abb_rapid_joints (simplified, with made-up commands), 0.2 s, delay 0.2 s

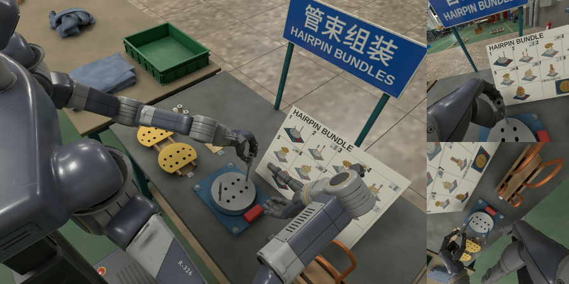R joints 72 73 -72 77 104 -103 99, 448 -313 307, -1 95 -31, -7 -31 -95, 96, tips 15 -12 123, 21 106 124, 4 106 125, -13 107 122, -28 104 102. L joints -11 47 -58 75 2 -76 90, 537 -151 190, 14 -37 -92, -97 -25 -5, 15, tips 15 -34 124, 23 -65 125, 6 -64 125, -10 -42 56, -22 -42 51. Torso joints 736. Base. Camera 71 -527 942, 42 50 -76, 77 -63 1
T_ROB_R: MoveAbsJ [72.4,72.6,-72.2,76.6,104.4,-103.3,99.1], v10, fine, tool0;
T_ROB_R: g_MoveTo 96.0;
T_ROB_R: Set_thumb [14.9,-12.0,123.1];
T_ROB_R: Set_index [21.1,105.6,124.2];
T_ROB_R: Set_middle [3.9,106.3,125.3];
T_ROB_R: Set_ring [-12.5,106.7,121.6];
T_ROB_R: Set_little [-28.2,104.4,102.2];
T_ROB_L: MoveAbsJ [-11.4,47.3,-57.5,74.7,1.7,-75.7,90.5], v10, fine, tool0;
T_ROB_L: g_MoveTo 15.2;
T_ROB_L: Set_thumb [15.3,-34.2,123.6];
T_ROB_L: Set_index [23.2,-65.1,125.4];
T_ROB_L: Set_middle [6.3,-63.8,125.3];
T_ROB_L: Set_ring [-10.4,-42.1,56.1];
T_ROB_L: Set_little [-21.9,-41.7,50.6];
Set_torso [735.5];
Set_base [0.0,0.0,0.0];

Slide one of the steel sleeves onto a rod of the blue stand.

T_ROB_R: MoveAbsJ [72.4,72.5,-72.2,76.6,104.4,-103.3,99.1], v10, fine, tool0;
T_ROB_L: MoveAbsJ [-11.2,43.0,-60.5,68.5,-2.1,-67.2,94.6], v200, fine, tool0;
T_ROB_L: g_MoveTo 0.5;
T_ROB_L: Set_thumb [15.3,-45.2,120.6];
T_ROB_L: Set_index [23.2,-58.1,123.4];
T_ROB_L: Set_middle [6.1,-57.9,122.3];
T_ROB_L: Set_ring [-10.4,-43.1,56.1];
T_ROB_L: Set_little [-21.1,-40.9,51.2];
Set_base [0.1,0.0,0.0];
